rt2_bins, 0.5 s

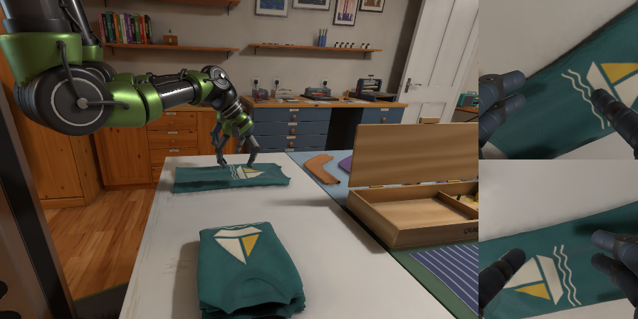R 472 -84 88, 0 0 -100, -90 44 0, 60, tips 0 -39 146, 12 38 146, -12 38 147. L 510 57 88, 0 0 -100, 56 -83 0, 59, tips 0 39 145, 12 -38 147, -12 -37 147. Base. Camera 166 -666 362, 44 82 -37, 89 -46 3

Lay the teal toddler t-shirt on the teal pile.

0 133 152 128 128 128 137 135 128 128 128 128 128 128 128 128 128 128 152 128 127 128 137 136 128 128 128 128 128 128 128 128 128 124 123 118
